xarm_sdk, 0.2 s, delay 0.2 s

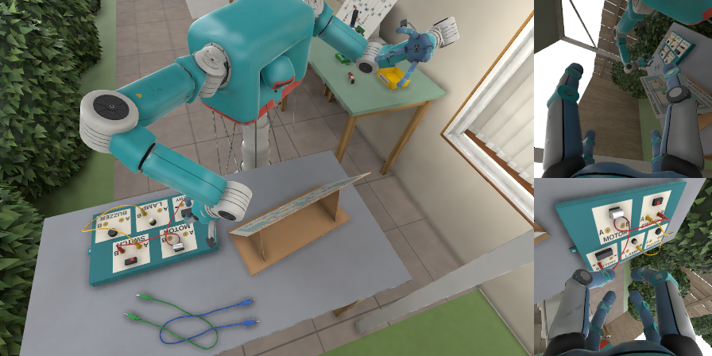R 200 -532 223, -65 -9 -75, -75 1 66, 33, tips 0 -23 123, 23 0 123, 0 23 123, -24 0 123. L 454 89 491, -28 -96 -7, -86 28 -42, 126, tips 0 73 123, 73 0 123, 0 -73 123, -73 0 123. Base. Camera 569 -721 880, -34 49 -80, 80 59 3
right.set_servo_cartesian([199.8, -531.5, 222.6, 138.9, -4.4, -86.9])
right.set_gripper_position(224)
right.move_thumb(0.0, -23.4, 122.8)
right.move_index(23.4, 0.0, 123.2)
right.move_middle(0.0, 23.1, 123.2)
right.move_ring(-23.6, 0.0, 122.9)
left.set_servo_cartesian([454.1, 88.9, 490.9, -99.3, -64.7, 172.3])
left.set_gripper_position(850)
left.move_thumb(0.0, 72.7, 123.1)
left.move_index(72.8, 0.0, 123.1)
left.move_middle(0.0, -72.8, 123.1)
left.move_ring(-72.8, 0.0, 123.1)
base.move(0.0, 0.0, 0.0)

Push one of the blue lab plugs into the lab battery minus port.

right.set_servo_cartesian([229.2, -611.5, 225.9, 147.5, 23.5, -91.9])
right.set_gripper_position(225)
right.move_thumb(0.0, -23.9, 123.0)
right.move_index(23.3, 0.0, 123.2)
right.move_middle(0.0, 23.6, 123.2)
right.move_ring(-23.9, 0.0, 122.7)
left.set_servo_cartesian([454.7, 88.8, 490.7, -99.4, -64.7, 172.4])
base.move(0.1, 0.0, 0.0)
